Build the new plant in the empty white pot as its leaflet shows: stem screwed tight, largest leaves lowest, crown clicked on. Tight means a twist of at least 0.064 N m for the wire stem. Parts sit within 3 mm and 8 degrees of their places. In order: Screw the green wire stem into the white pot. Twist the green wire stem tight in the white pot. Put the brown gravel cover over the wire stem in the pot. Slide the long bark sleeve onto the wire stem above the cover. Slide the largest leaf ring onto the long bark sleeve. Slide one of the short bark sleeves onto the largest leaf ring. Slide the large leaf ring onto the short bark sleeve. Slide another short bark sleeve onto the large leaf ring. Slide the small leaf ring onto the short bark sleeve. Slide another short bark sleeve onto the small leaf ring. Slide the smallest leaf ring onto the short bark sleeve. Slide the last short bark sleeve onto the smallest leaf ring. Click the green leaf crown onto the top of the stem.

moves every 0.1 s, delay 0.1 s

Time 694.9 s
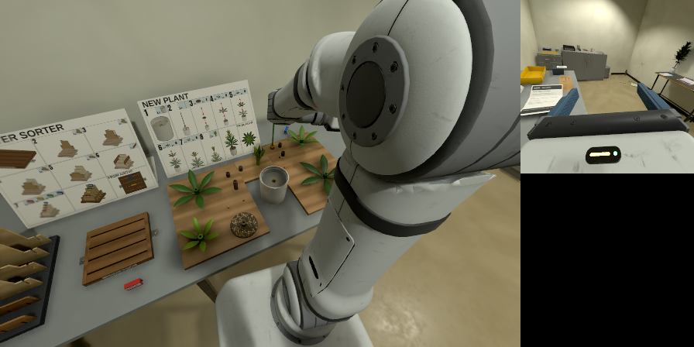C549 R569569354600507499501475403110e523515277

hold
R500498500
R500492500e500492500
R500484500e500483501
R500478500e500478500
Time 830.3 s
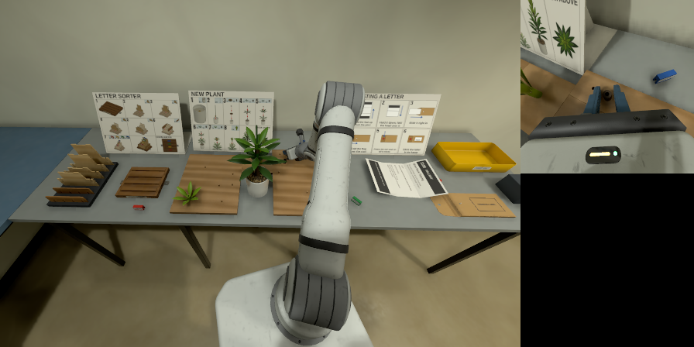C549 R532683443464564568588500548023e542564356

hold
R500500500
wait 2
R500494500
R500486499
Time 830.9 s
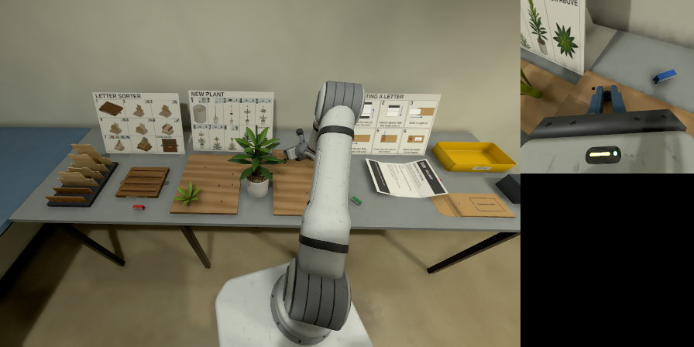C549 R532682443464564568588500548014e542564356

R499478496
R498474491499501500500
R497466485
R496459479
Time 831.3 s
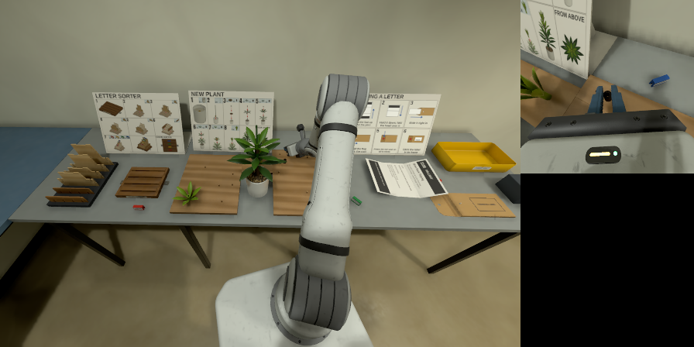C549 R532676442464564568588500547014e541558352

R496455475500499500500
R496455473
R496455471499498500500
R496456469499497500500
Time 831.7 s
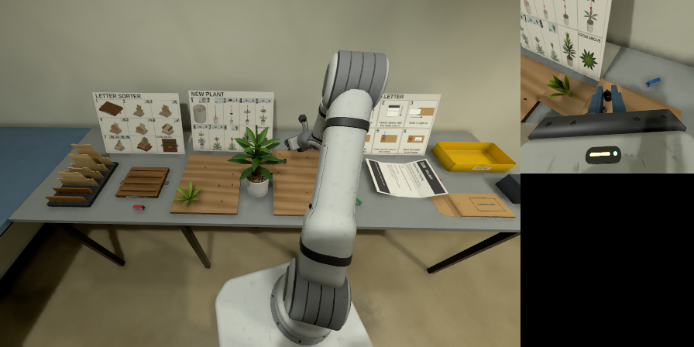C549 R530656431464565568588500547014e538542338

R496456468500497500500
R496457468500497500500
R495458467500496500500
R494459467499495500500
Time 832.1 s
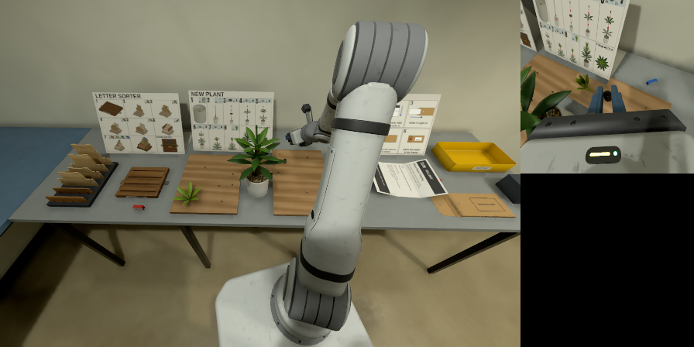C549 R528637418462565566586500550014e536528320

R491459466499495500500
R488460466500495500500
R484461466500495501500
R481462467500494501500
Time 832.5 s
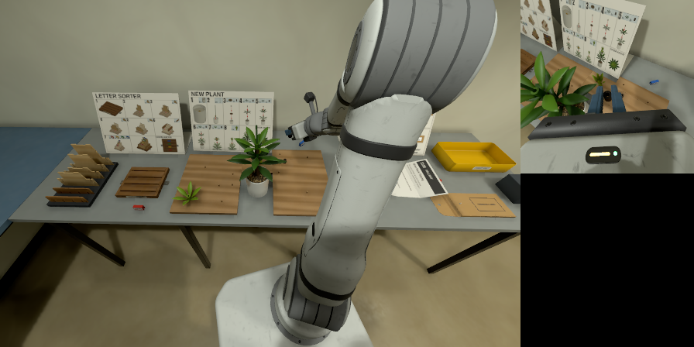C549 R525620404458565563583499556014e531519299

R475464468500493500500
R470466470500493500500
R466469475500494500500
R466474479500494501500
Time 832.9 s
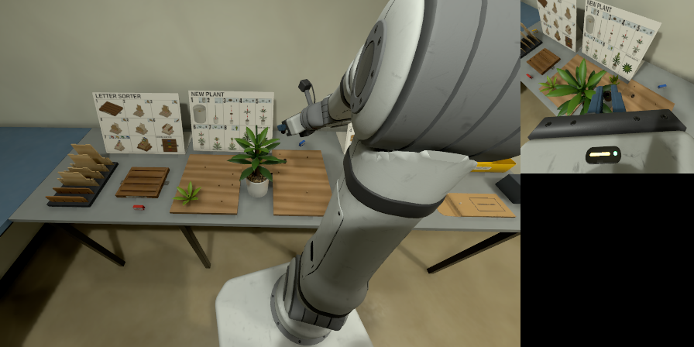C549 R515604391452564560578499563014e526515279

R471480485500495501500
R478486490500496501500
R487492494
R493495497
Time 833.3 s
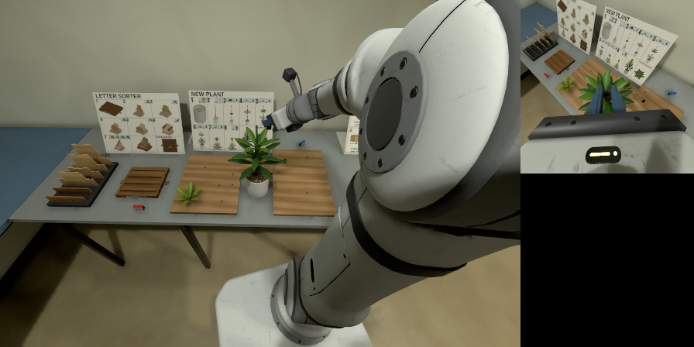C549 R502596384448564557574500568014e524515268

R497498499
R498499500
hold
hold
